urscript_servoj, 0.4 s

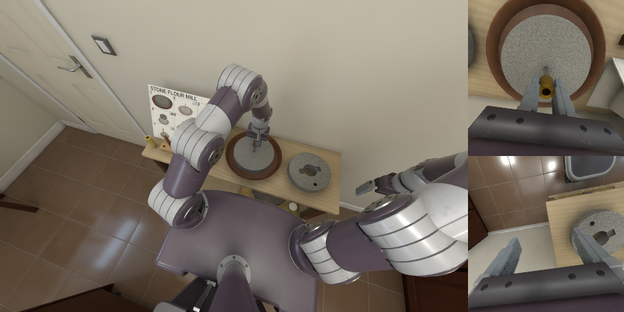R joints 43 20 27 104 0 30 -43, 323 -434 225, 0 0 -100, 0 100 0, 94. L joints -18 46 17 89 0 28 18, 470 51 140, 0 0 -100, 0 100 0, 25. Torso joints 830. Base. Head 17 62. Camera 4 17 867, 44 14 -88, 30 -95 0
servoj([0.7511, 0.3439, 0.4676, 1.8100, 0.0001, 0.5208, -0.7512]) # right
rq_move(0) # right
servoj([-0.3223, 0.8032, 0.2906, 1.5511, 0.0027, 0.4966, 0.3196]) # left
rq_move(186) # left
set_torso([0.830])
set_base([0.000, 0.000, 0.0000])
set_head([0.3043, 1.0851])

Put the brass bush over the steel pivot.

servoj([-0.3226, 0.9242, 0.3190, 1.4775, 0.0032, 0.4222, 0.3194]) # left
rq_move(255) # left
set_base([0.000, 0.000, -0.0002])
